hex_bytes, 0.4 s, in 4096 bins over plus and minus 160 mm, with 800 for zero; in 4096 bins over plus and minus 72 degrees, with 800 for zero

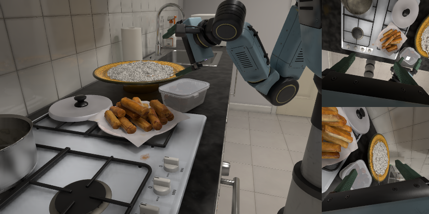R 37 129 718, -57 48 66, -32 -88 37, 110. L -77 -72 494, 0 100 0, 29 0 96, 110. Camera 322, 0 38 92, 100 1 0

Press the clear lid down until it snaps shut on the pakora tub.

9A083673277F84F7C600C7FF7FE808800800800000
